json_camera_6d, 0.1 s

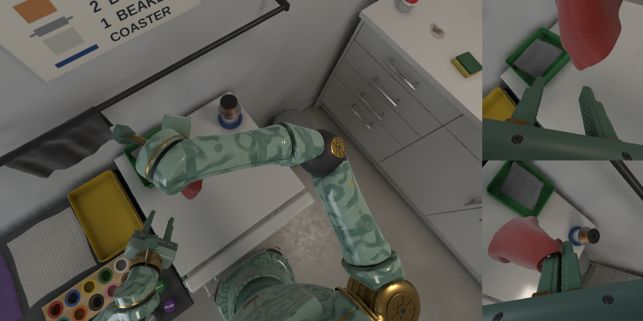R -140 -48 554, -20 -24 95, 14 -97 -21, 2. L -218 160 692, -2 -58 81, 85 42 32, 43. Base. Camera 1795, 0 -31 -95
{"right": {"position": [-0.140, -0.048, 0.554], "rotation": [-0.969, -0.092, -0.231, 0.143, -0.966, -0.214], "gripper": 0.002}, "left": {"position": [-0.218, 0.160, 0.692], "rotation": [0.524, -0.697, -0.490, 0.851, 0.416, 0.319], "gripper": 0.043}, "base": [0.000, 0.000, 0.000]}

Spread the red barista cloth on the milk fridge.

{"right": {"position": [-0.141, -0.049, 0.556], "rotation": [-0.950, -0.209, -0.232, 0.248, -0.956, -0.155], "gripper": 0.000}, "left": {"position": [-0.215, 0.161, 0.695], "rotation": [0.450, -0.728, -0.516, 0.892, 0.346, 0.290], "gripper": 0.043}, "base": [0.000, 0.000, 0.000]}
